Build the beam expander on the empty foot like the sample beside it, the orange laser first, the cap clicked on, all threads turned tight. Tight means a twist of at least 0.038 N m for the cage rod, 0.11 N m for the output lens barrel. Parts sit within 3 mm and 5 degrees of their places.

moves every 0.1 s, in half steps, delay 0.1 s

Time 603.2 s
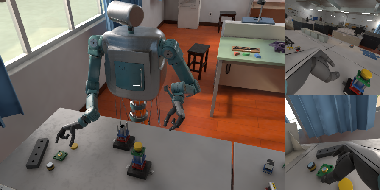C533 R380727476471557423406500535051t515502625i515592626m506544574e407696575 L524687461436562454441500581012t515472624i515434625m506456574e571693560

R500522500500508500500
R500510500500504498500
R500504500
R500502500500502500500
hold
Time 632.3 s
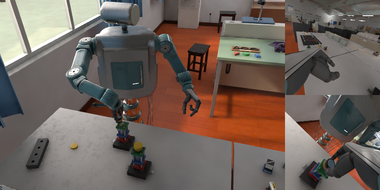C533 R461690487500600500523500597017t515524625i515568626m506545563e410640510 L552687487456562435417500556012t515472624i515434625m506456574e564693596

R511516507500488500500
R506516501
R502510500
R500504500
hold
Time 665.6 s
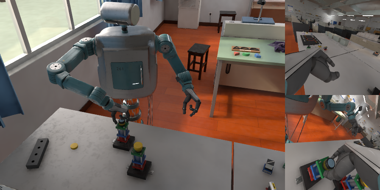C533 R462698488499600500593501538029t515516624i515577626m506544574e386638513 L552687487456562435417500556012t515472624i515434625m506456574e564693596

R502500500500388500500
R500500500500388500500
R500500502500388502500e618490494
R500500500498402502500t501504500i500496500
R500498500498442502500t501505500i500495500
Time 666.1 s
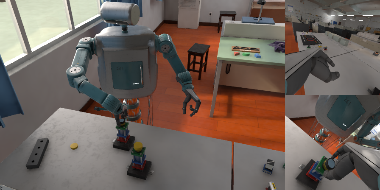C533 R463698488501600501518499598029t515516624i515577626m506544574e414638510 L552687487456562435417500556012t515472624i515434625m506456574e564693596

Rt500505500i500494500
R497500497498496502500t500504500i500494500
Rt500504500i500494500
Ri500494500
Rt500504500i500499499
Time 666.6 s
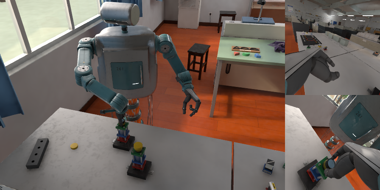C533 R463698488500600500501500600020t515522624i515570626m506544574e417638510 L552687487456562435417500556012t515472624i515434625m506456574e564693596

Rt500504499i500493498m500500499
Rt500511497i501487496m500500497
Rt501517495i502480494
Ri503481495m500500497
R500500500t502517496m500500497
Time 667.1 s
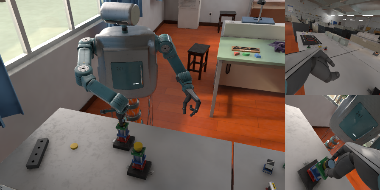C533 R463698488500600500501500600017t515523624i515567625m506544572e417638510 L552687487456562435417500556012t515472624i515434625m506456574e564693596

Rm500500497
Rm500500497
R500500500m500500497
R500500500500514500500
R500500500500554500500m500500497
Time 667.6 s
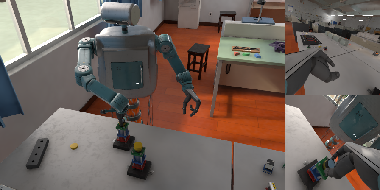C533 R463698488500600500502500600017t515523624i516567625m507544567e416638510 L552687487456562435417500556012t515472624i515434625m506456574e564693596

R498502498500592500500e408504498
R498500498500608500500m500500497
R498500498500612500500
R498502498500612498500e385494521
R498500500500610498500m500501499
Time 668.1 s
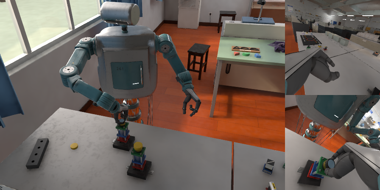C533 R463698488499600500577501564017t515524624i516567625m507544564e389638512 L552687487456561435417500556012t515472624i515434625m506456574e564693596

R498500500500600498500e421472523
R498502498500590498500e443452518
R498502500500582498500
R498500500500572500500
R498502502500564500500e488472506
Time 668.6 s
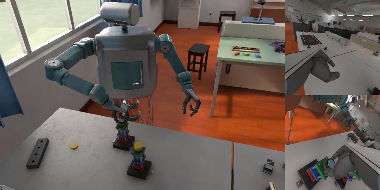C533 R463698488500600500599500486018t515524624i516567625m507545563e376626516 L552687487456562435417500556012t515472624i515434625m506456574e564693596

R499502504500564500500e486516507
R497502503500576500500
R498502500500586500500
R498502500500596500500
R498502500500606500500
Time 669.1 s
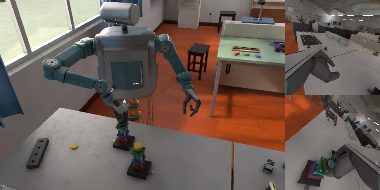C533 R462698488500600500568500427018t515524624i516568626m507545563e376633516 L552687487456562435417500556012t515472624i515434625m506456574e564693596

R498502500500612500500
R498502502500612500500e587534476
R498500502500586502500t506517496
R498500502500542502500
Rt510517496
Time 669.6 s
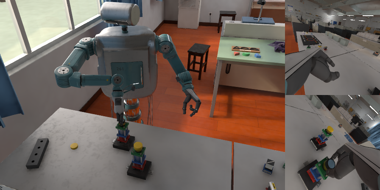C533 R462698488500600500490500401017t509524623i517567626m507545563e392641512 L552687487456562435417500556012t515472624i515434625m506456574e564693596

hold
Rt511516497i501483495
Rt505508499i500492498
Rt499500500i500501500
Rt499499500
Rt500498500i500501500
Rt500498500i500501500
Rt500497500i500503500
Rt503491500i500510499m500499505
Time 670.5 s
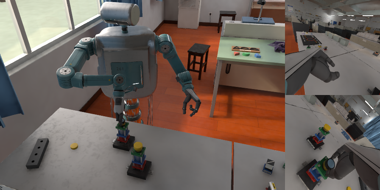C533 R462698488500600500488500401021t509522624i517571626m507545563e392641512 L552687487456562435417500556012t515472624i515434625m506456574e564693596

Rt504493500i499510499m500500506
Rt505495501i499507500m500500507
Rm500500506
Ri499500500m500499505
Rt501500500i499499500
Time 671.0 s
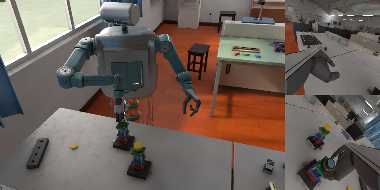C533 R462698488500600500488500401033t514515625i516580626m507544572e392641512 L552687487456562435417500556012t515472624i515434625m506456574e564693596

Rt501500500m500500502
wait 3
R500494500
R500484500
R500470500
R500458500
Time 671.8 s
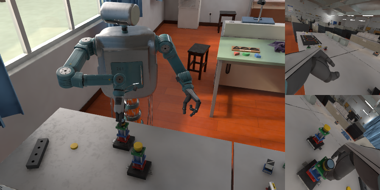C533 R462696488500600500488500401032t515515625i515579626m507544574e392639511 L552687487456562435417500556012t515472624i515434625m506456574e564693596

R500458500
R500468500
R500482500
R500492500
hold
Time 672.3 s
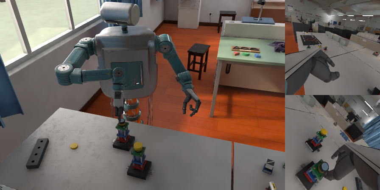C533 R462688488500600500488500401032t515515625i515579626m507544574e392636511 L552687487456562435417500556012t515472624i515434625m506456574e564693596

hold
hold
R492504498500500498500t500497500i500503500
R484508498499500494500t500494500i500506500
R466516498498500489500t500494500e454504514
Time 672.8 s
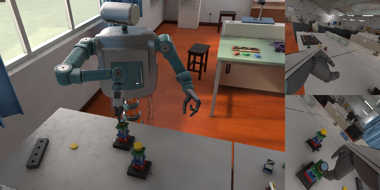C533 R461689488502600500488500401035t515512625i515582626m507544574e389637512 L552687487456562435417500556012t515472624i515434625m506456574e564693596

R449524499499500487500
R431532497498498481500
R416538498497498477500
R406544498497498475500
R404546497497498475500e383514591
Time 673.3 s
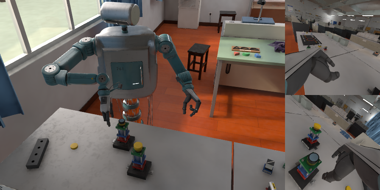C533 R443697487519598498489500401041t515509625i515585626m507544574e364642525 L552687487456561435417500556012t515472624i515434625m506456574e564693596

R402548497497498475500e396506598
R402548497498498473500e409502603
R402548497498498473500e426498600
R403548495498498473500e443494592
R403548495498500473500e458494579
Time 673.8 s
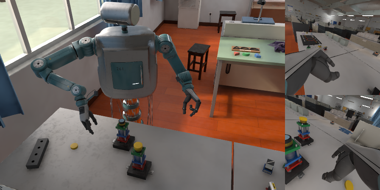C533 R418710486542591497491500400041t515509625i515585626m507544574e342642550 L552687487456561435417500556012t515472624i515434625m506456574e564693596

R403548495498500473500e470492563
R402548497496498470500e479492547
R404546497496498470500
R408544498498498473500
R415542495497498477500
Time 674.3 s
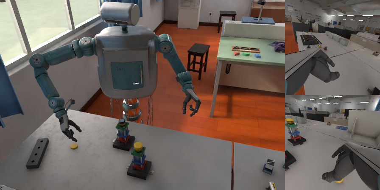C533 R393722485563577496492501400041t515509625i515585626m507544574e337641560 L552687487456562435417500556012t515472624i515434625m506456574e564693596

R428536494499498479500
R444530496500498484500
R464518498498500489500
R480512500499500494500
R490504500
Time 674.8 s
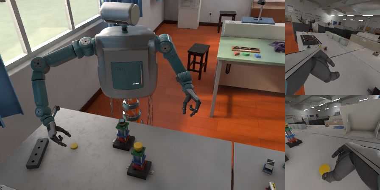C533 R380728484573568495493500400041t515509625i515585626m507544574e339645558 L552687487456562435417500556012t515472624i515434625m506456574e564693596

R496502499
hold
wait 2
R506506499
R510514500
R518522500
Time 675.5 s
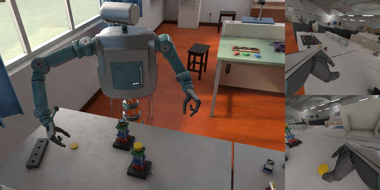C533 R380729484573568495494500400041t515509625i515585626m507544574e340646557 L552687487456562435417500556012t515472624i515434625m506456574e564693596

R525526497
R523526497
R519520498
R515516499
R514516501
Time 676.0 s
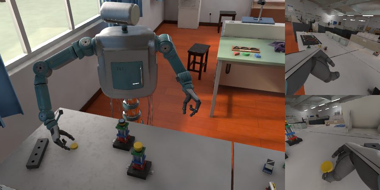C533 R385735484573568496494500400041t515509625i515585626m507544574e342651555 L552687487456562435417500556012t515472624i515434625m506456574e564693596

R513514499
R511512498
hold
R502502500
Rt500503500i500498500
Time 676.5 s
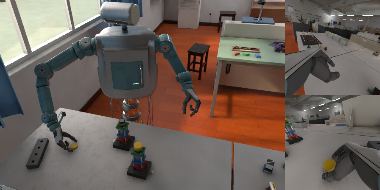C533 R388738483573568496494500400041t515509625i515585626m507544574e343653554 L552687487456562435417500556012t515472624i515434625m506456574e564693596

Rt500505500i500496500
hold
Rt500504500i500496500
Rt500503500i500495500
Rt499503500i500495500
Rt499503500i500495500
